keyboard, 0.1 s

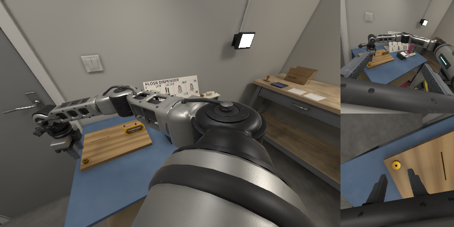R -421 451 312, 0 100 0, -29 0 96, 44. L -406 62 -176, 34 16 93, 94 -7 -33, 110. Base. Head -66 37. Camera 558, 0 60 80, 100 0 0

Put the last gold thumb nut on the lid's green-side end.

R> f11
